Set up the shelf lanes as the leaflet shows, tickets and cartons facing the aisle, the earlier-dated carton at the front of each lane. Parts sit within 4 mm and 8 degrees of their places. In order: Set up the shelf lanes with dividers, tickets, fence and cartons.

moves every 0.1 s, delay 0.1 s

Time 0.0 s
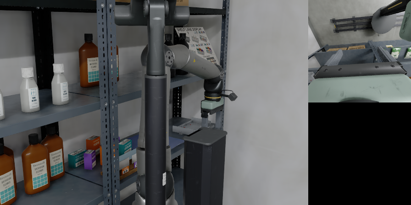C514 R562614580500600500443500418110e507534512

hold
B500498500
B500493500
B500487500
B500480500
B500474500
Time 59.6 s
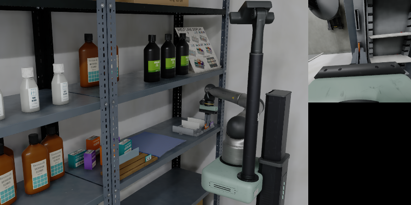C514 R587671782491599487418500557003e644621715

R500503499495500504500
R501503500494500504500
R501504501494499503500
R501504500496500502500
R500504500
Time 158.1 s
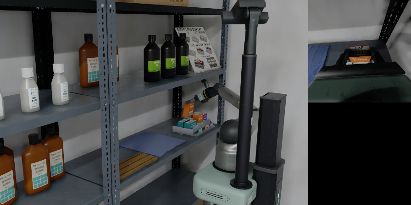C514 R560637801427550547555501584067e642631695

R502506498
R500501499499500499500
hold
hold
R500509500
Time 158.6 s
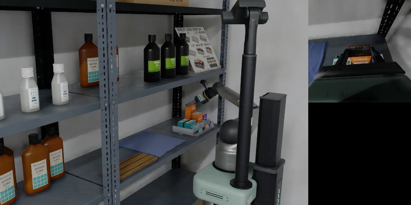C514 R562640800432556547557500582067e643628695

R501517500
R501521500
R501521499
R501521499
R501518499
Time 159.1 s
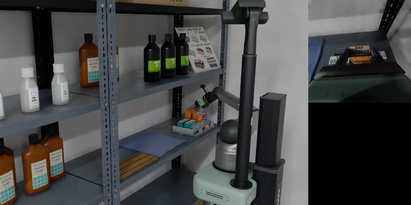C514 R562648800432556547557500582067e644633694

R501514499
R501509500500501499519
hold
R500500500500500500500
hold
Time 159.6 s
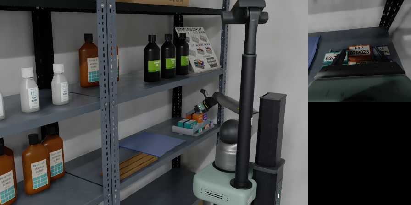C514 R563655800432556547557500582086e644636693

hold
R500500500
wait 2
R500490500
R501480498
R504481488e510494493
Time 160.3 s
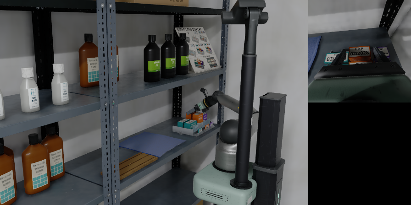C514 R563652800432556547557500582086e644635693

R508487477
R513488467
R516488459
R518489454
R517491453
